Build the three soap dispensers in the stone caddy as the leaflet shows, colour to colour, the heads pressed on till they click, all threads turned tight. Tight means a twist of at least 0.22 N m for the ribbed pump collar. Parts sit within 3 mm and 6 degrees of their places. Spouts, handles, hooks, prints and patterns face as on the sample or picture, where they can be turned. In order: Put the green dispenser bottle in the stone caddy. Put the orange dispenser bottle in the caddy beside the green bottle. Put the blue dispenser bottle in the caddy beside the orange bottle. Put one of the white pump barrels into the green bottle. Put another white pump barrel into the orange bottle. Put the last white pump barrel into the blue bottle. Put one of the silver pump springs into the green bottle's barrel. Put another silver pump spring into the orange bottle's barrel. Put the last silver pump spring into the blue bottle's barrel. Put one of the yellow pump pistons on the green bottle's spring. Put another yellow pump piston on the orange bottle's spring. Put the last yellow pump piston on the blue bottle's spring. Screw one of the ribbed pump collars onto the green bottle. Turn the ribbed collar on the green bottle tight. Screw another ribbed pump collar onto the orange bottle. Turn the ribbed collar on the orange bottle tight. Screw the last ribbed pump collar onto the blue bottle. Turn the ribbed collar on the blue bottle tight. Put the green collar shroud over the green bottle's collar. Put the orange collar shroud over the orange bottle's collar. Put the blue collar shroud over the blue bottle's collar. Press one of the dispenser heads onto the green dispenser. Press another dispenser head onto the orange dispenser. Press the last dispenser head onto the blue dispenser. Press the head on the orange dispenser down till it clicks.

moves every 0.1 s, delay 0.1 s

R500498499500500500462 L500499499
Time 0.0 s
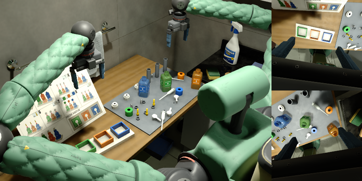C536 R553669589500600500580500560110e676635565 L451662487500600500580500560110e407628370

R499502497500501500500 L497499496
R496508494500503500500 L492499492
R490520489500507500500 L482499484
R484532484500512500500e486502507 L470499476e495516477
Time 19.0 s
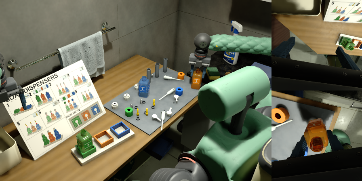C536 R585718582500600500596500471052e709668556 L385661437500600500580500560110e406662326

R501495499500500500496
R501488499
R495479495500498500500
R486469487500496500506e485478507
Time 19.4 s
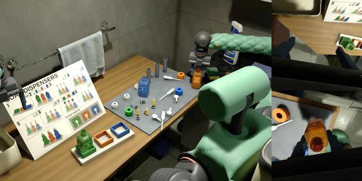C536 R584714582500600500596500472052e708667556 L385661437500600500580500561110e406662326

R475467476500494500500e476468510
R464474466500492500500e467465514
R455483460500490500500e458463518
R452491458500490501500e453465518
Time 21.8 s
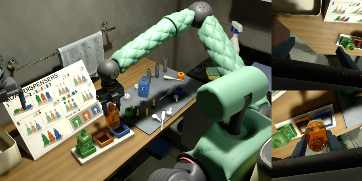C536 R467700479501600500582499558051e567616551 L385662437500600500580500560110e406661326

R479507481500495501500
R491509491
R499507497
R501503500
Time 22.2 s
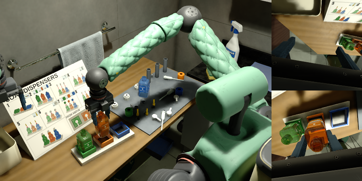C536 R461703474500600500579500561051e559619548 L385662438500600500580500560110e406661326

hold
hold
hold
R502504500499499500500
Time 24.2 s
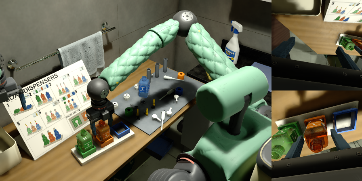C536 R461715474500600499578500562072e556624549 L385662437500600500580500560110e406661326

R501483500
R503468502e506492498
R505458507500498501500e512488500
R514462524500495501500e524495512
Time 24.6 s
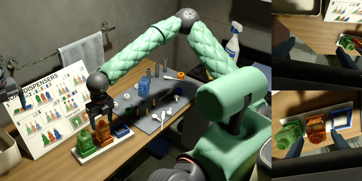C536 R461704475500600500578500563072e561619549 L385662437500600500580500560110e406661326

R524473542500492500500e535504524
R530485554500491500500e541512530
R530493556500490500500e541515529
R531498556500489499500e542517528
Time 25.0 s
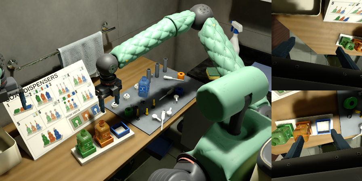C536 R473696496499600499569501573072e580622561 L385661438500600500580500560110e406661326

R530499555500490499500e541519526
R530499554501490500500e541520524
R531500557501490500500e543521522
R531500557500490500500e542521519
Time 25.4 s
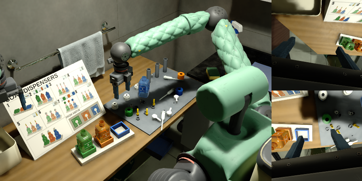C536 R485697519500600500557500582072e601629571 L385662437500600500580500561110e406661326

R531500557500489500500e541521517
R531500556501489500500e540520514
R530500555501490500500e536520511
R530501555501490500500e536521510
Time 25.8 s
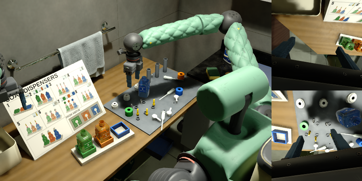C536 R500697547499600500541501591072e621637577 L385662437500600500580500561110e406661326

R529501551501491500500e531518507
R525504544501492499500e524516506
R518507533500494499500e515514505
R510510517500497500500e505512504
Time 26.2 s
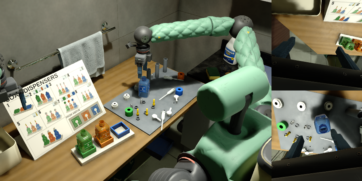C536 R508699563500600500532500595072e634644579 L385661437500600500580500561110e406661326

R504511505e499509503
R501506500e495505502
R501501499e494501501
hold
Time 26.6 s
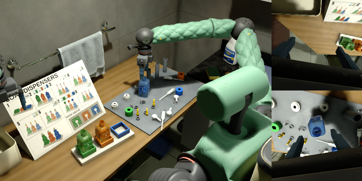C536 R509703564500600500531500595072e635645580 L385662437500600500580500560110e406661326

hold
hold
hold
R501504500500499500500
R501511500
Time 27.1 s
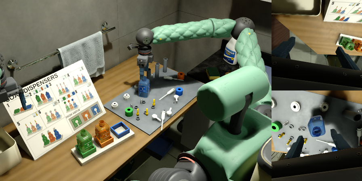C536 R509703564500600500531500595072e635646580 L385662437500600500580500560110e406661326

R502516500500499500500
R502519500
R501521500
R501520500e493509503
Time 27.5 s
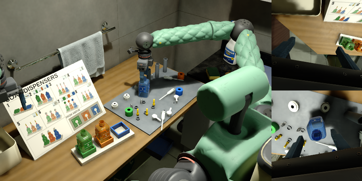C536 R509711564500600500530500595072e634650581 L385662437500600500580500561110e406661326

R501517500e493506502
R501512499
R502507499
R502502500
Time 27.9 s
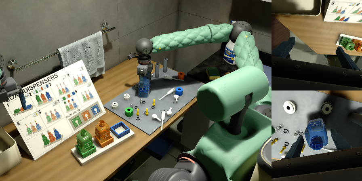C536 R509718564500600500530500595072e634652582 L385662437500600500580500561110e406662326

hold
hold
R501498500500500500496
hold
hold
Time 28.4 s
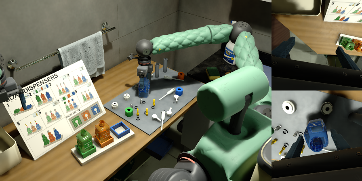C536 R509718565500600500530500595068e634652582 L385662437500600500580500560110e406662326

R502499499500500500496
hold
R501499500500500501496
hold
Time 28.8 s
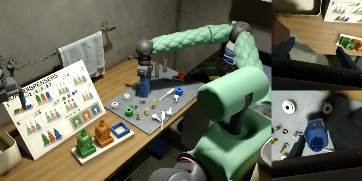C536 R509718564500600500530500595060e634652582 L385662437500600500580500560110e406661326

R501499500500500500496
hold
R501498499500500500496
hold
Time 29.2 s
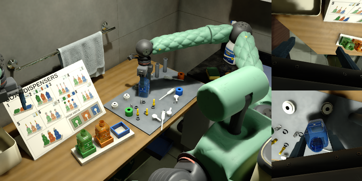C536 R509718565500600500530500595054e634652582 L385662437500600500580500560110e406662326

R502498500500500500496
hold
R501499500500500500496
R501498500
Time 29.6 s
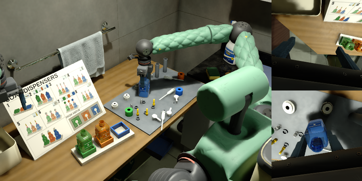C536 R509718565500600500530500595052e634652582 L385662437500600500580500560110e406661326

R501492499
R501483497500501500506
R497472488500503500500
R492466476500505500500e484481495
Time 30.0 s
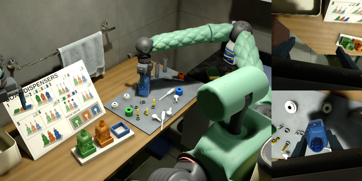C536 R508712563500600500532500595051e633649581 L385662437500600500580500561110e406662326

R486469460500508500500e474477493
R481477448500511500500e466479493
R478486442500513500500e459482493
R478492441500514500500e457481491
